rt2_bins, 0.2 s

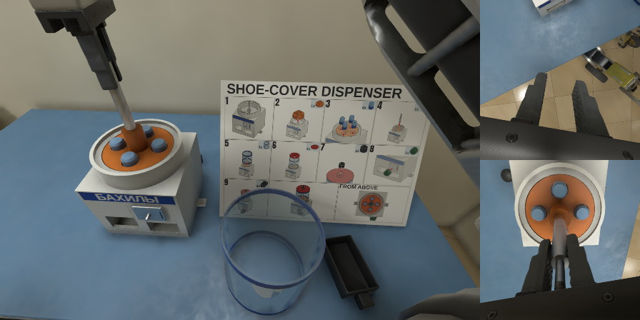R 488 43 317, 0 0 -100, -98 20 0, 17. L 340 218 332, 8 -15 -98, -89 -46 0, 30. Base. Head -20 44. Camera 117 -28 458, 67 -25 -70, -34 -94 0

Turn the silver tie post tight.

0 128 128 128 128 128 126 255 128 128 128 128 128 128 185 128 128 128 128 128
